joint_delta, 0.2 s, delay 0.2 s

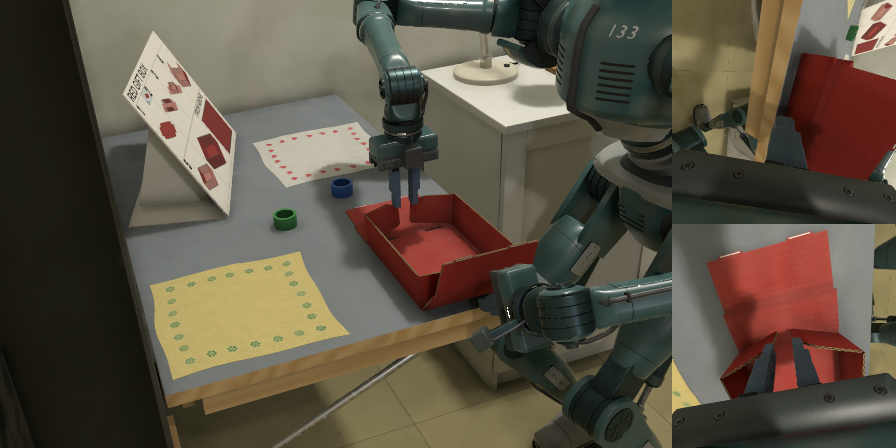R joints 99 34 -105 107 -86 78 -11, 423 -111 845, 0 0 -100, -99 12 0, 22. L joints 49 54 -59 82 129 -72 2, 462 189 811, -11 -86 -49, -5 -49 87, 0. Torso joints 301. Base. Camera 1049 950 1488, -36 -79 -49, -89 45 -7

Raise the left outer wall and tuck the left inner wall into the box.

R494499497497497493499503 L507499501524494512527500 B500500500
